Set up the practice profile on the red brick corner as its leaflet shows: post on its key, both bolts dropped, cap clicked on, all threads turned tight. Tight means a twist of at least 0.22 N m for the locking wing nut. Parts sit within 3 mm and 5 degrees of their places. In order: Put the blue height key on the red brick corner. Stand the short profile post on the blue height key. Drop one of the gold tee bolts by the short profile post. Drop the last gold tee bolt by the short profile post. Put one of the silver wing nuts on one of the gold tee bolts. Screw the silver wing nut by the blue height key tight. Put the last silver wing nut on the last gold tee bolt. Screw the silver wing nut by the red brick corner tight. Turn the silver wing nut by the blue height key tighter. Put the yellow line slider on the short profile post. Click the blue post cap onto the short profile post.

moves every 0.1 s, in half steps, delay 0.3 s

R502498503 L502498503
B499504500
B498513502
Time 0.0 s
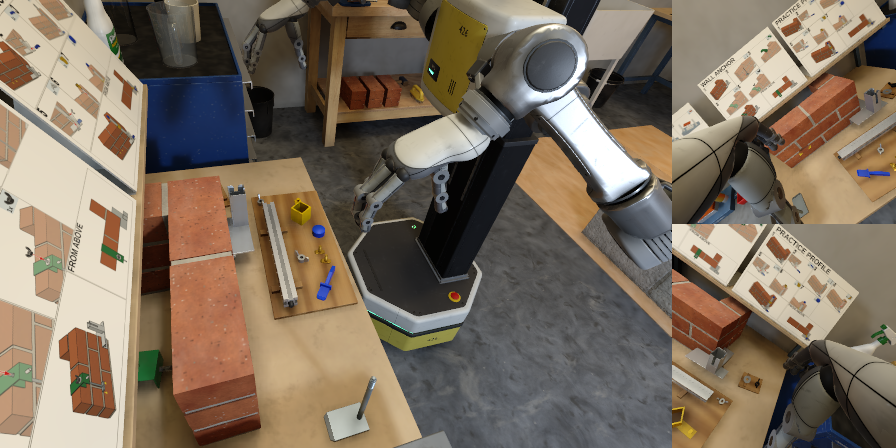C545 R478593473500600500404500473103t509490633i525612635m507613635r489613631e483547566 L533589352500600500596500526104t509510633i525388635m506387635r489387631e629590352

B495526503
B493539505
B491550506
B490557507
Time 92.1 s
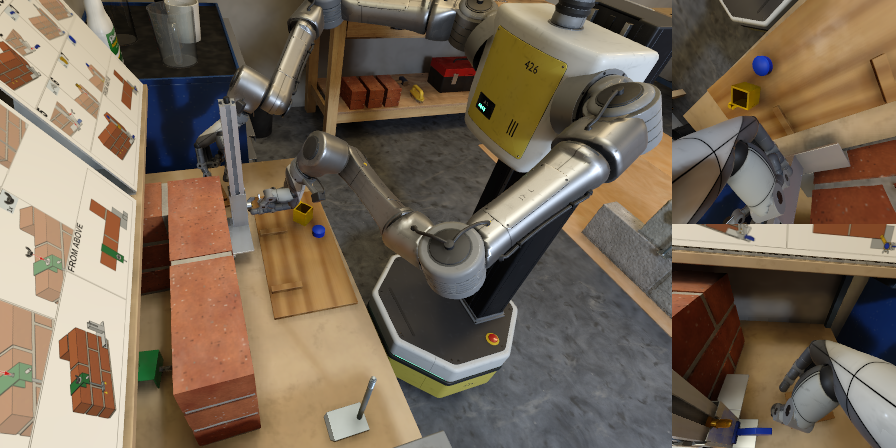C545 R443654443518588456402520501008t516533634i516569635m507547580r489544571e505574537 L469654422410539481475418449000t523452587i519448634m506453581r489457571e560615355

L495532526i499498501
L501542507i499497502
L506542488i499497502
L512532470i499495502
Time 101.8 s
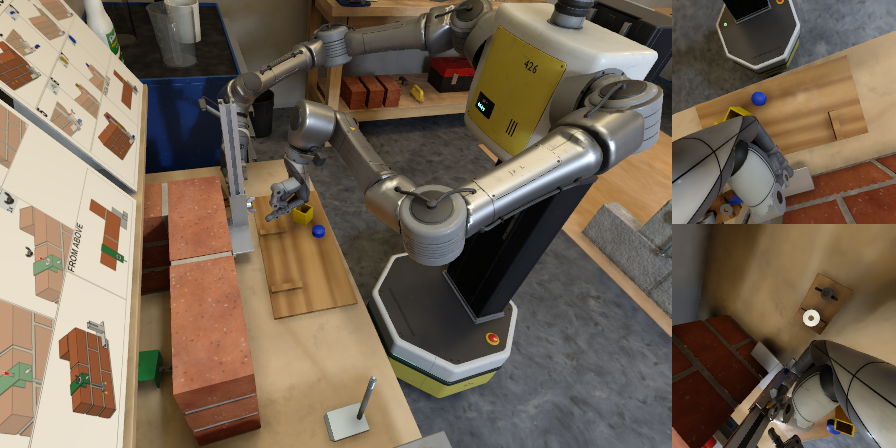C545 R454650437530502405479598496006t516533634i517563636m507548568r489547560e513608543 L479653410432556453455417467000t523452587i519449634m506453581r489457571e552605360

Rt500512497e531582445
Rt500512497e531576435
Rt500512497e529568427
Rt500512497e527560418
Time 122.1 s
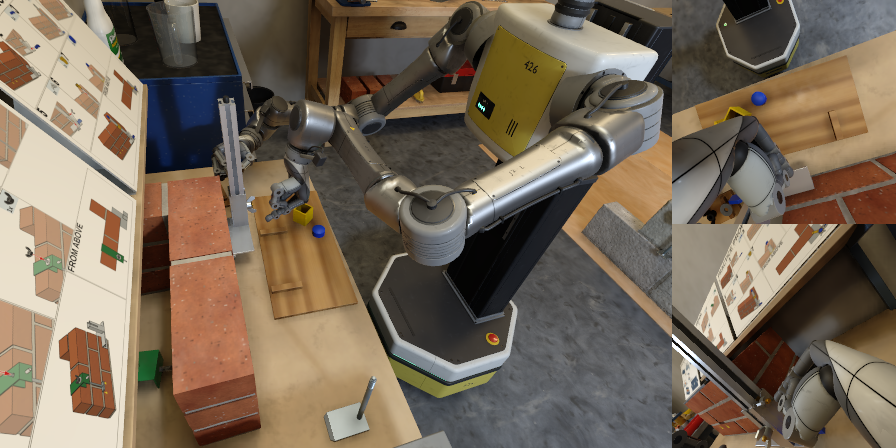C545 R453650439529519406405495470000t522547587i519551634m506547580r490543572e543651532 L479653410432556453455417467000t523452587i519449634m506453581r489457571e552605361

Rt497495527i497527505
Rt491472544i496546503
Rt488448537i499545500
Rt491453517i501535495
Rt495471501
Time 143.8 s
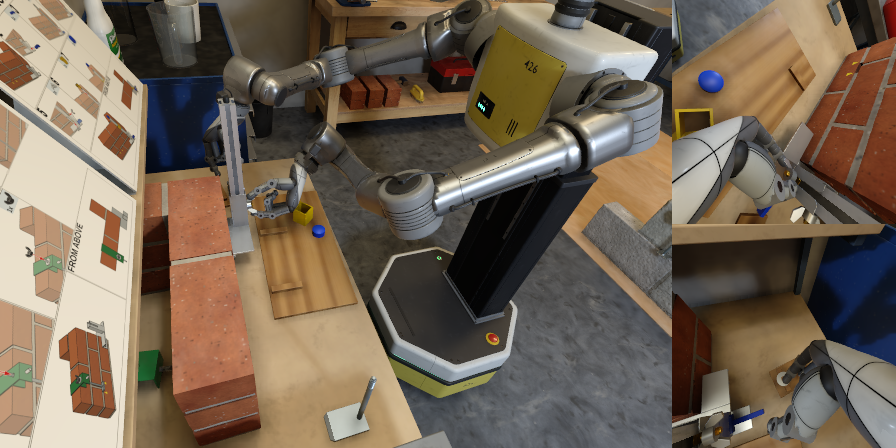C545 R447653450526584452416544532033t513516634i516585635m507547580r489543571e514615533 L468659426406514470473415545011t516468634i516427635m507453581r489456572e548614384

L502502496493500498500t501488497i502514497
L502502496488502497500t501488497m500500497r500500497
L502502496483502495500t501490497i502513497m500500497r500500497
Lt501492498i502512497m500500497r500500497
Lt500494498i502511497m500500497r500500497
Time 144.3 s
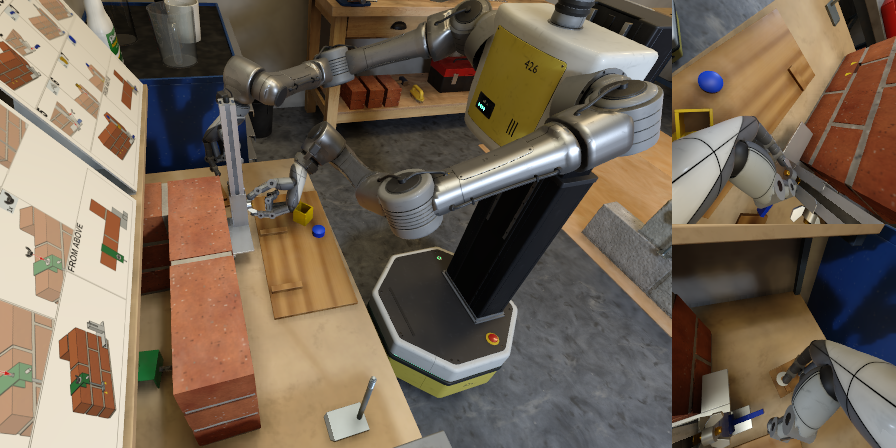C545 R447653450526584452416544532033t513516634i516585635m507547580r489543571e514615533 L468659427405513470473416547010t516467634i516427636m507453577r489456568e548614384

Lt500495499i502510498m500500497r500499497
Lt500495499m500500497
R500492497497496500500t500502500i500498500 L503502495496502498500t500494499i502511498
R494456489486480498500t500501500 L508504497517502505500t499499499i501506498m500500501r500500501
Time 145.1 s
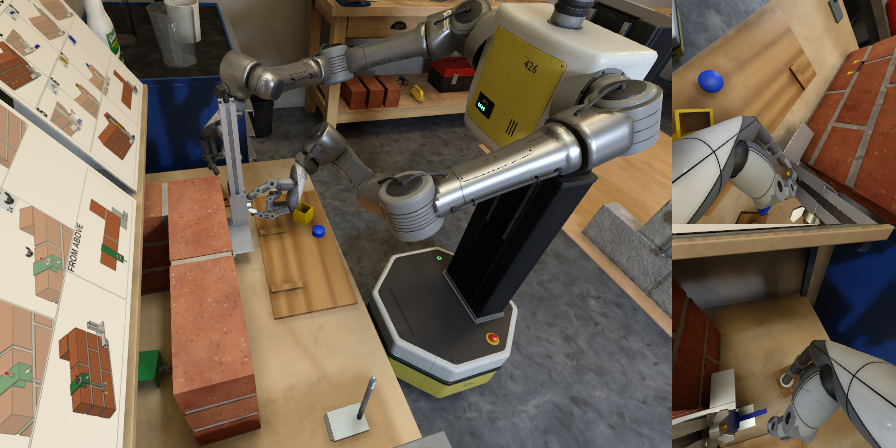C545 R446645447534579449413548516029t513519634i516581635m507547580r489543571e512612534 L468659426405513472476410537014t515470634i516428635m507453573r489456565e550616380

R480386475463448498500 L557478466535470470500m499500505r500500502
R478388472463448498500 L549474449540464461500m500500504
R481394469465450497500 L546474449544464458500e515500460
R493428478478468497500 L542478460545462457500e500470457
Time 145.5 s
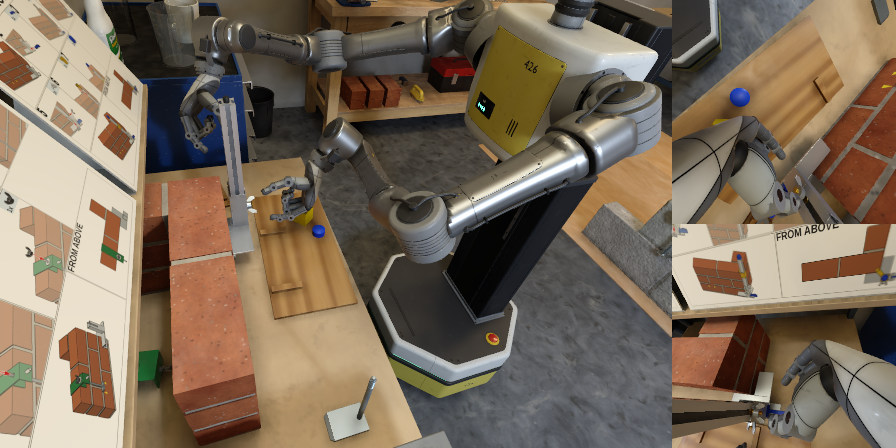C545 R443625443553567448416549477028t514520634i517581635m506547580r489543572e508604530 L479658425408524468470406518034t513484634i516414635m507453578r489457571e553619374

L537482476544462458500e490448457
L532486498544462458500e481436466
R504498505501500502500 L525492516545462457500e485452481
L516500533545460457500
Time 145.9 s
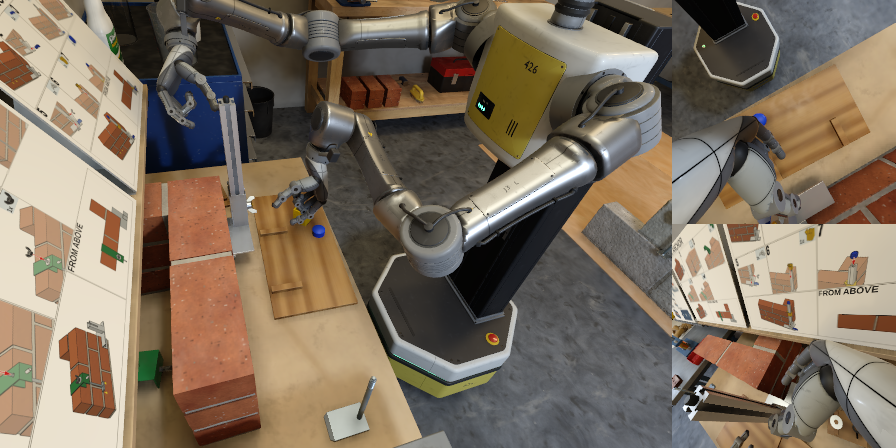C545 R441608438569555453428543445028t514520634i517582635m507547581r489543572e503588515 L490655416432562461443422474035t513484634i516414635m507453580r489457571e556615363

L511508547545462457500
L507514561546462459500
L505516565546464459500
L505518568545464460500
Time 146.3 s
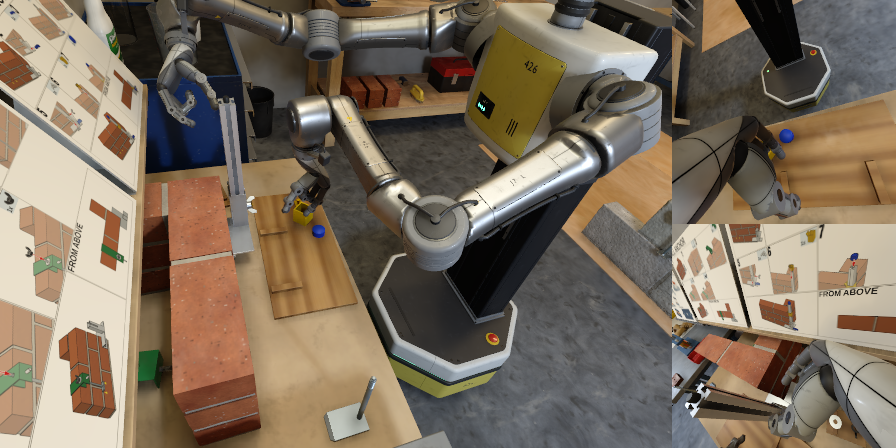C545 R441608438569556453428543445028t514520634i517582635m507547581r489543572e503588515 L495656422464588470437453438035t513484634i516414635m507453580r489457571e554611363

L505518565542466462500
L504512540529476475500
L502504516
hold
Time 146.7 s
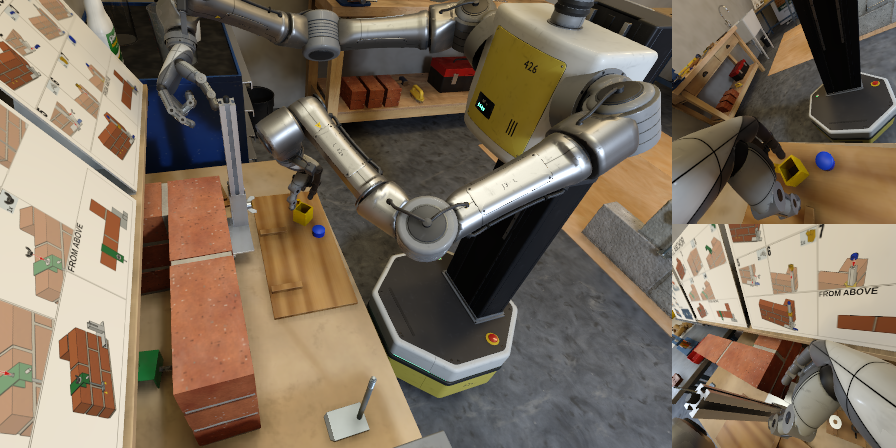C545 R441608439569556453428543445028t514520634i517582635m507547581r489543572e503588515 L497660437495600495448493415035t513484634i516414635m507453580r489457571e554618371

hold
hold
hold
L503528498
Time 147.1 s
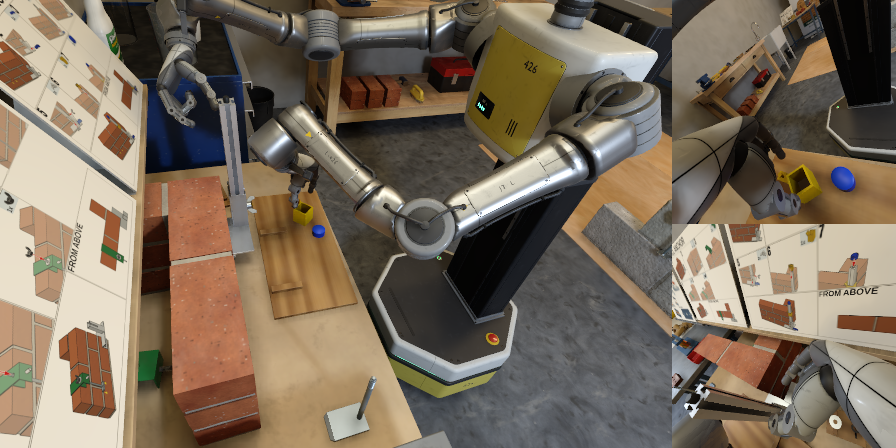C545 R441608439569556453428543445028t514520634i517582635m507547581r489543572e503588515 L497661439500600500452500412035t513484634i516414635m507453580r489457571e554619373

L503556498
L503564498
L504550499
L504528499
hold
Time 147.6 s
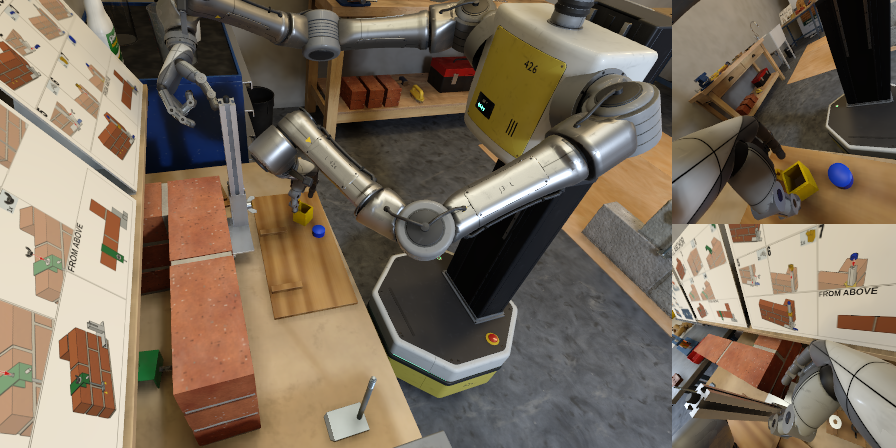C545 R441608439569556453428543445028t514520634i517582635m507547581r489543572e503588515 L497669439500600500452500413035t513484634i516414635m507453580r489457571e556623374

hold
hold
Lt500499500i500501500
Lt501496500i500505500
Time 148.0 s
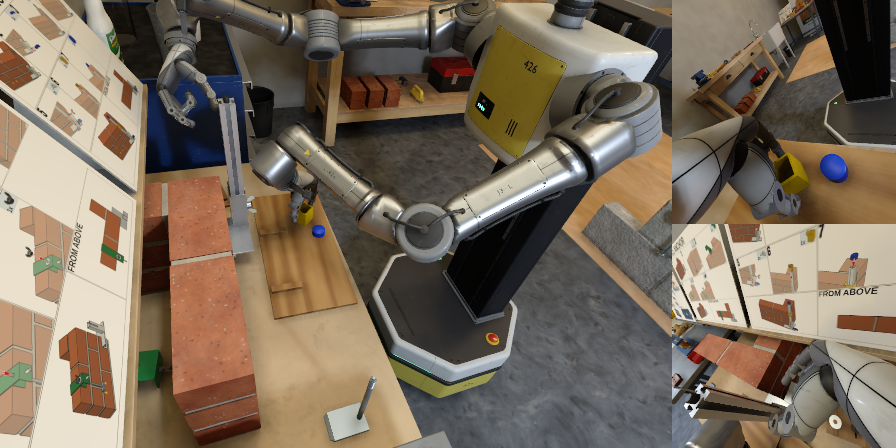C545 R441608439569556453428543445028t514520634i517582635m507547581r489543572e503588515 L497674439500600500452500413035t513484634i516414635m507453580r489457571e556624375

hold
Lt501497500i500505500
Lt500497500i500504500
Lt500497500i500504500
Lt501497500i500504500
Lt501496500i500504500
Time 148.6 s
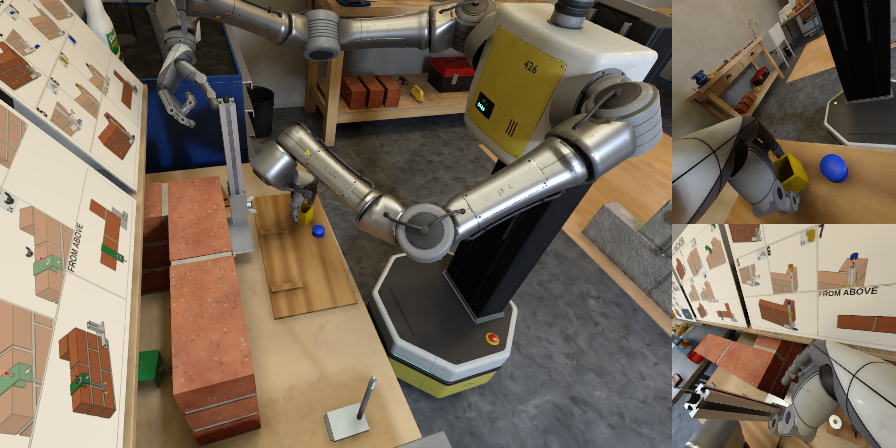C545 R441608439569556453428543445028t514520634i517582635m507547581r489543572e503588515 L497674439500600500452500413026t514479634i516421635m507453580r489457571e556624375

Lt501496500i500504500
Lt501496500i500504500
Lt500496499i500504499
Lt501488497i502512497m500500497r500500497
Lt502480495i503520495
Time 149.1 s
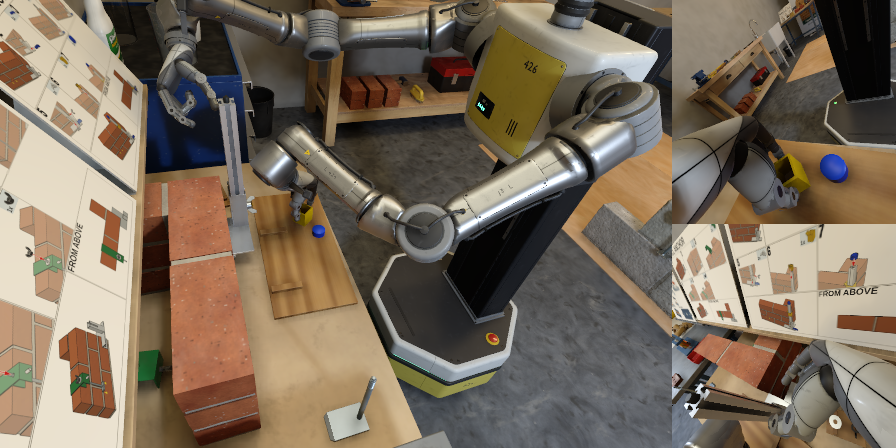C545 R441608439569556453428543445028t514520634i517582635m507547581r489543572e503588515 L497674439500600500452500413021t514476634i516424635m507453580r489457571e556624375

Lt502479495i503520494m500500496r500500497
L502494499t501479495i502521494m500500497r500500497
L502470499t502479495m500500497r500500497
L502442499500498500500t502479494m500500497r500500497
L504418499500488500500t502479494m500500497r500499497
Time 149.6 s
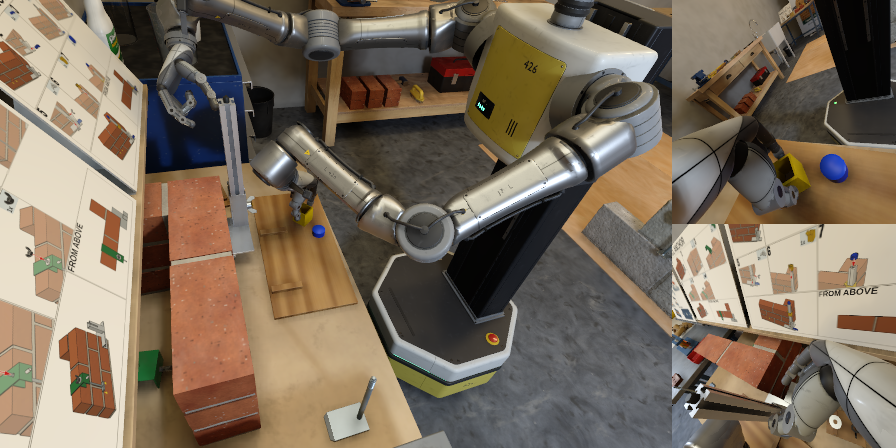C545 R441608439569556453428543445028t514520634i517582635m507547581r489543572e503588515 L497674439500600500452500412019t514475634i517426635m507453576r489457567e556624375

L507408499500474500500t502479494m500500497r500499497
L509400498500452500500t502479495m500500497r500499497
L510396497501436502500t501479495m500500497
L512394496501428502500t501479495m500499497r500499498
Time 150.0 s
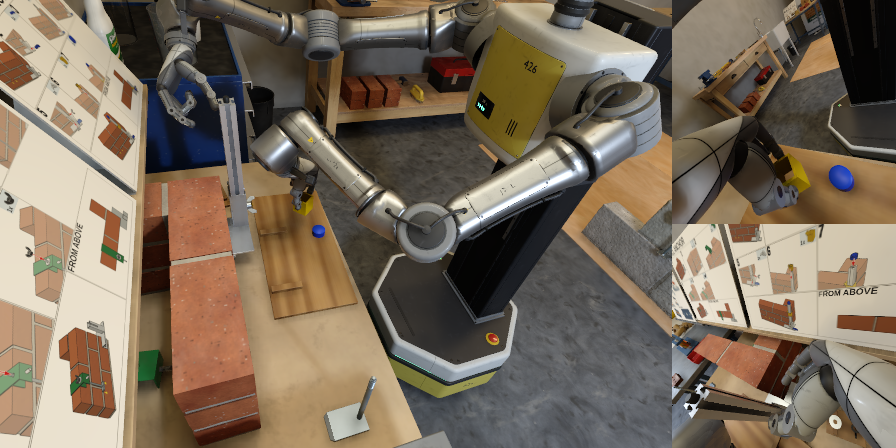C545 R441608439569555453428543445028t514520634i517582635m507547581r489543572e503588515 L497659439500600500459500409019t514474634i516426635m507453572r489456563e556621370

L512392499502426499500t501479495
L509392498502424499500t501479494r500498499
L506394498503426500500t501479494
L498396494503426500500t501479494
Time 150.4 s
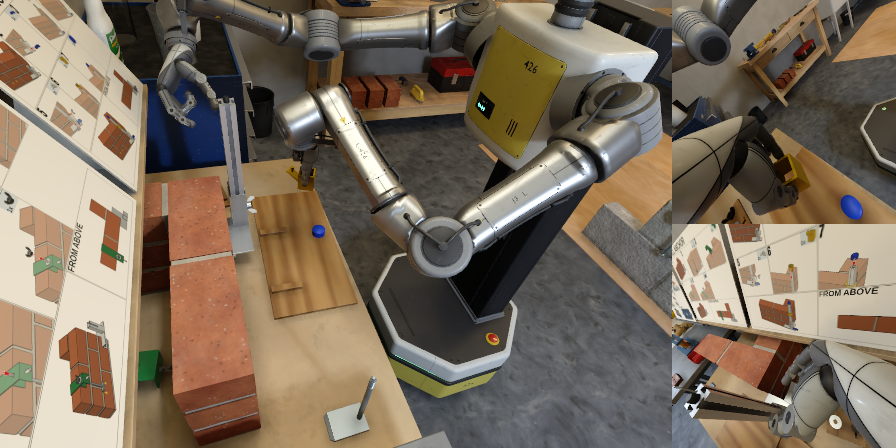C545 R441608438569556453428543445028t514520634i517582635m507547581r489543572e503588515 L499638439499600499506499400019t514475634i516426635m507452568r489455561e559619361

L489400493500426500500t501479495
L479404489500426500500t501479495
L467408487501426502500t501479495
L456412483501426502500t501479494
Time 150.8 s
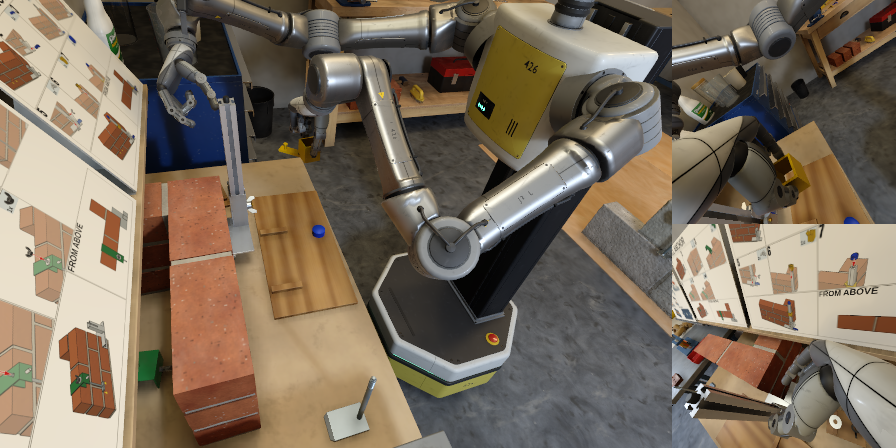C545 R441608438569556453428543445028t514520634i517582635m507547581r489543572e503588515 L498617438500600500556500417019t514475634i516426635m507452568r489453560e557614359

L447414481500426500500t501479494
L440416478498426501500t501479494e460406521
L436420476498428501500t501479495e465374504
L435418475498426501500t501479495e475354497
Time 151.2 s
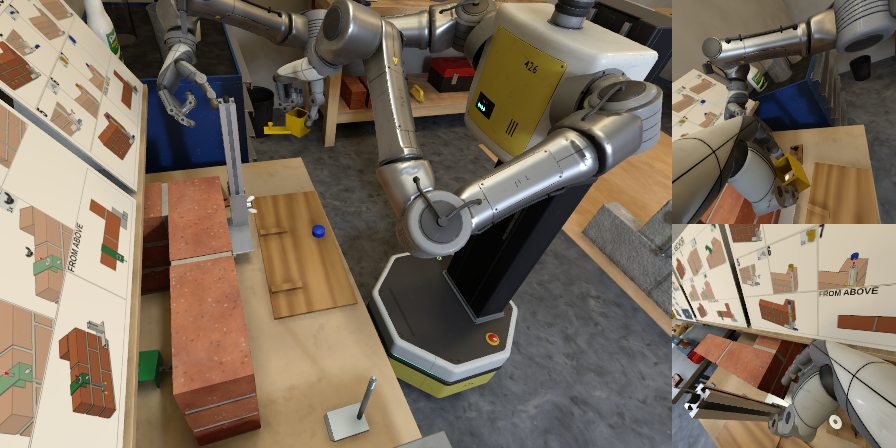C545 R441608438569556453428543445028t514520634i517582635m507547581r489543572e503588515 L489599434500600501590501456019t514475634i516426635m507452568r489453560e550602363

Re499496488 L435420472498428501500t501479495e479356512
Re500496490 L431436470500436503500t501479494e482392532
L425458472500448503500t500479494e485434545
L425490472498468501500t500479494
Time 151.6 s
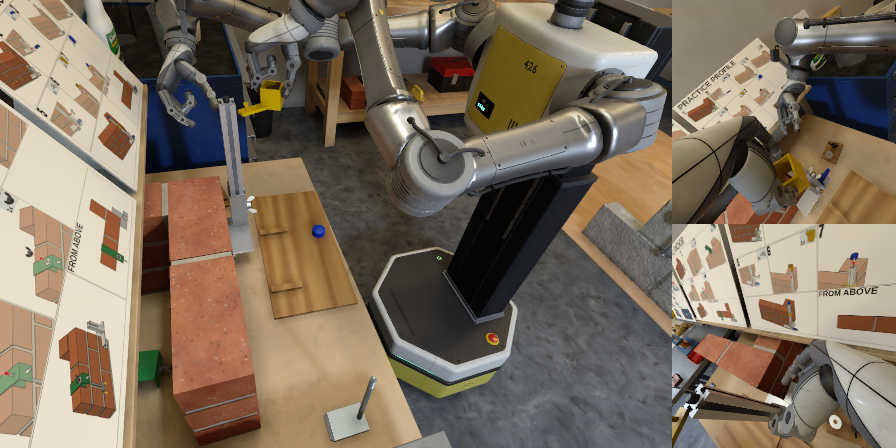C545 R441608439569556453428543445028t514520634i517582635m507547581r489543572e503588515 L476583429500600500600500506019t514475634i516426635m507452568r489453560e544575365

L433516476498488501500t500479495
L461520482t500479495
L487510490t500479495
Lt500479494
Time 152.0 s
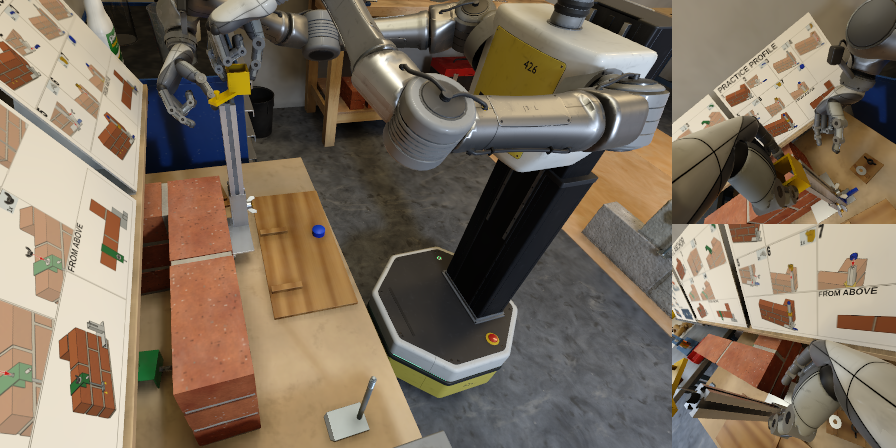C545 R440608439569556453428543445028t514520634i517582635m507547581r489543572e503588515 L461580424500600500595500531019t514475634i516426635m507452568r489453560e541566372

Lt500479494
Lt500479494
Lt500479495
Lt500479495
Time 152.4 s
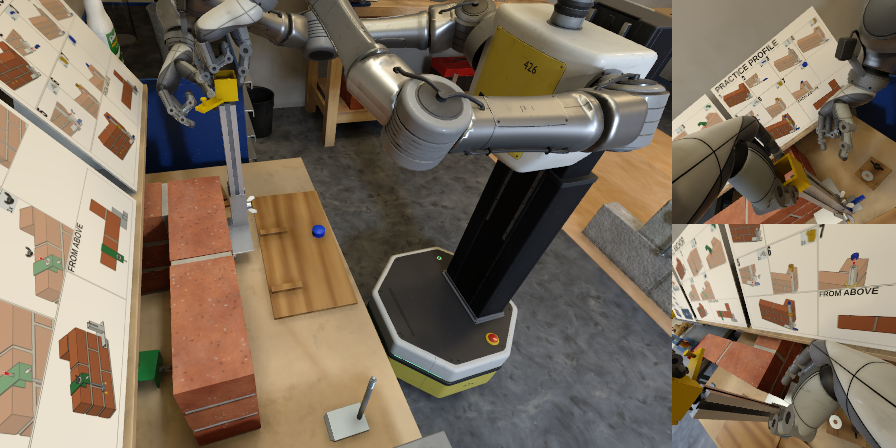C545 R441608439569556453428543445028t514520634i517582635m507547581r489543572e503589515 L459581423499600500595501530019t514475634i516426635m507452568r489453560e541567372

L504500499t500479495
Lt500479494
Lt500479494
Lt500479494
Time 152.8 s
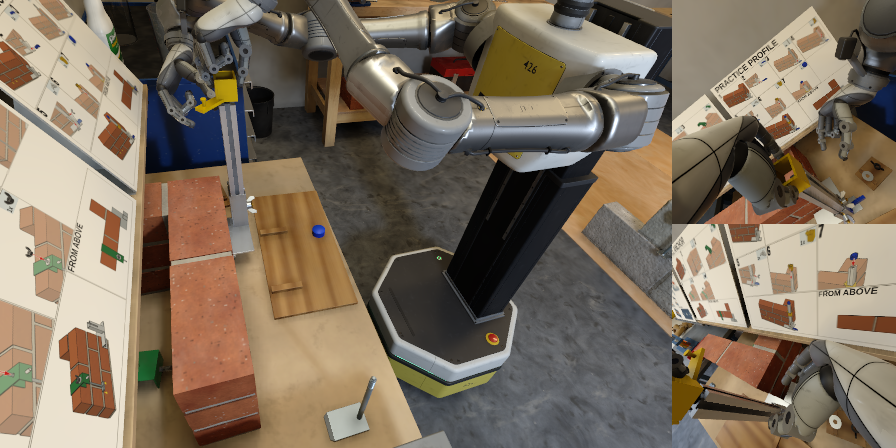C545 R441608439569556453428543445028t514520634i517582635m507547581r489543572e503588515 L459581423499600500595501530020t514475634i516426635m507452568r489453560e541567372

Lt500479495
L502502499500498500500t500479495
L500508500t500479495
L500510500502496499500t500479494
Lt500479494
L502504499t499479494
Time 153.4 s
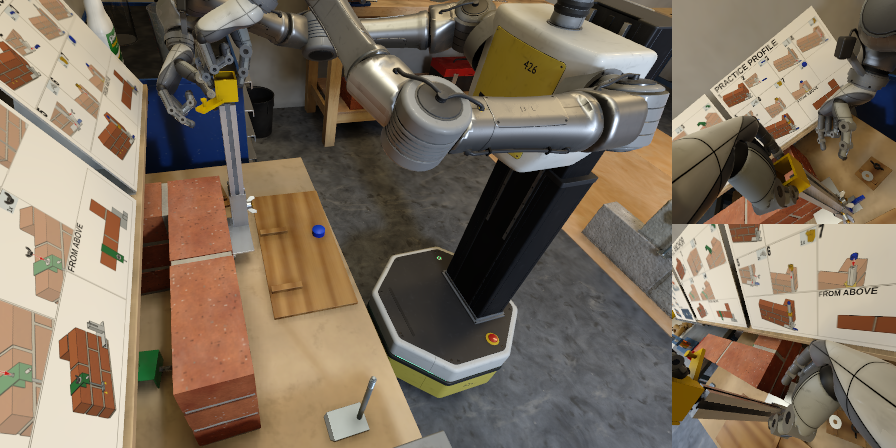C545 R441608439569556453428543445028t514520634i517582635m507547581r489543572e503588515 L459582423500600499595501531020t514475634i516426635m507452568r489453560e541567373

L504510499t499479495
L504520499t499479495
L503528498t499479495
L502532496514500505500t499479494
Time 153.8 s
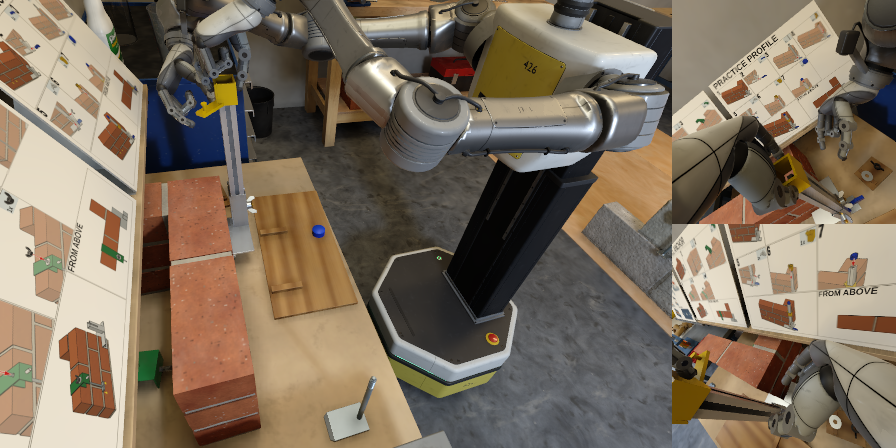C545 R441608439569556453428543445028t514520634i517582635m507547581r489543572e503588515 L458584424500600500595500533019t514475634i516426635m507452568r489453560e541569373

L504528492537500512500t499479494
L508524484558500518500t499479494
L509524483566500522500t499479494e543606426
L507532487562500520500t499479494
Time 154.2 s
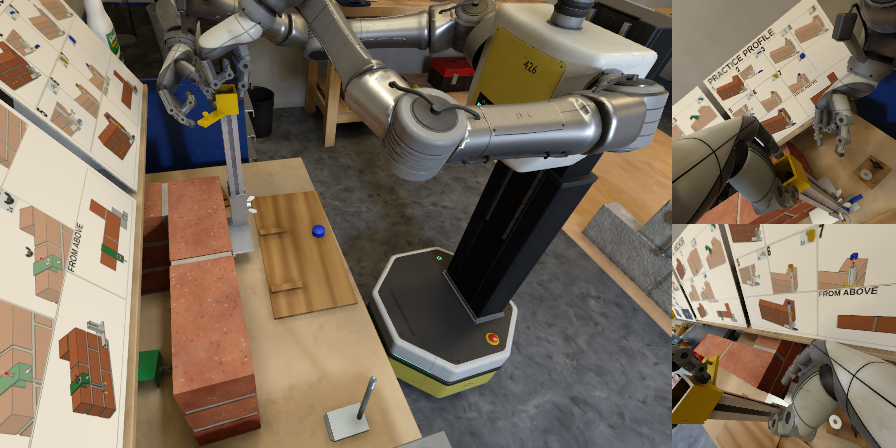C545 R440608439569555453428543445028t514520634i517582635m507547581r489543572e503588515 L458590424498600506595500533020t514475634i516426635m507452568r489453560e543576368

L504544489551500516500t499479495
L504560492534500511500t499479495
L503576495517500505500t499479495
L503586498t499479494
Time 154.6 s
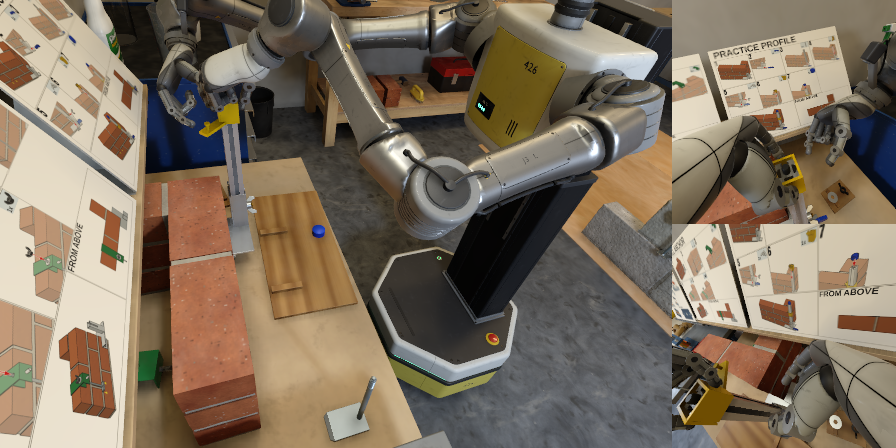C545 R441608438569556453428543445028t514520634i517582635m507547581r489543572e503588515 L459595423484587546595500532019t514475634i516426635m507452568r489453560e552597356

L503586498t499478494
L503574498t499478494
L503554498t499479494
L503530498t499479494
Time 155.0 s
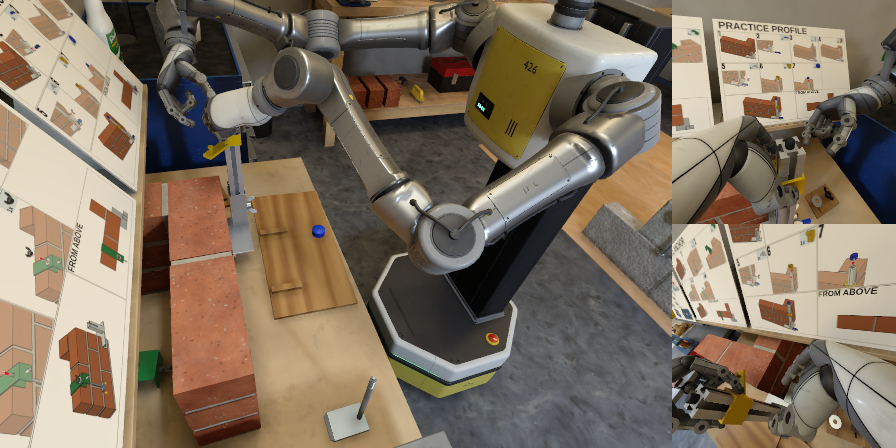C545 R441608439569556453428543445028t514520634i517582635m507547581r489543572e503588515 L459610423481581555595500532020t514475634i516426635m507452568r489453560e558611355

L503512498t499479494
Lt499478494
Lt499479494
Lt498479494
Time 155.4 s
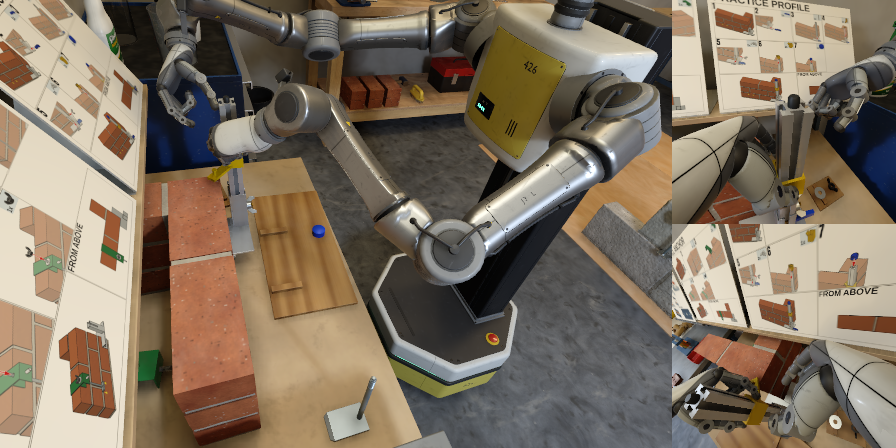C545 R441608439569556453428543445028t514520634i517582635m507547581r489543572e503588515 L459620423481581555595500532020t514475634i516426635m507452568r489453560e560616356

R513498510499500511500 Lt499489498i502510498
R529496531501502530500 Lt500499500i500500501
R547496550501502547500 Lt500501500i500499500
R554496557502502554500e542552625
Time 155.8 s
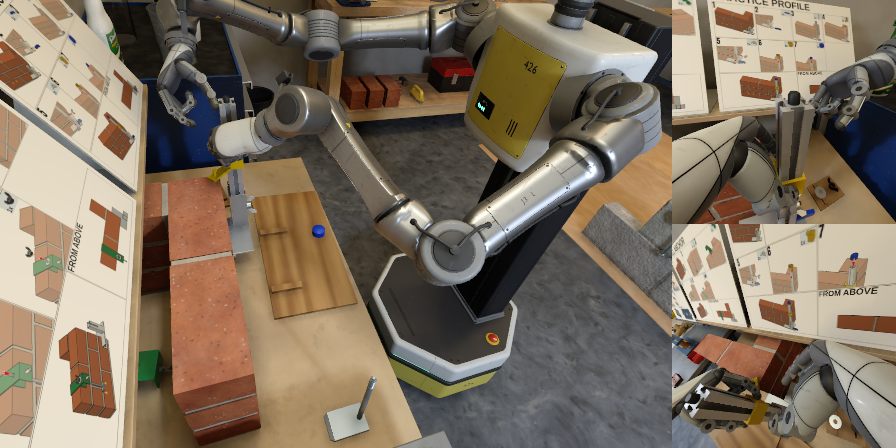C545 R441608439569556453428543445028t514520634i517582635m507547581r489543572e503588515 L459620423481581555595500532020t514475634i516426635m507452568r489453560e560616356

R550498547501500547500 Li500499499
R533498525501500527500 Lt500501500
Lt499504500i499495500m500500501
Lt499507500i500491500m500501506r500502505
